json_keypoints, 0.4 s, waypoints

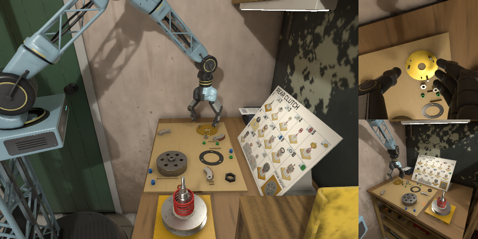R 791 25 73, 1 1 -100, 77 -64 0, 85, tips 0 -55 176, 30 53 178, 0 53 178, -30 53 178. Camera 329 -831 570, 31 83 -46, 93 -37 -4
{"arm": {"points": [789.5, 23.8, 193.2, 750.7, 58.4, 73.0, 831.2, -9.1, 73.4], "thumb": [0.0, -55.4, 175.8], "index": [30.3, 52.8, 178.2], "middle": [0.0, 53.0, 178.2], "ring": [-30.3, 52.8, 178.1]}}

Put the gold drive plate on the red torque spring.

{"arm": {"points": [789.5, 21.2, 167.9, 751.0, 56.8, 47.6, 831.0, -12.7, 48.1], "thumb": [0.0, -55.9, 175.8], "index": [30.3, 53.2, 178.2], "middle": [0.0, 53.3, 178.2], "ring": [-30.3, 53.2, 178.1]}}
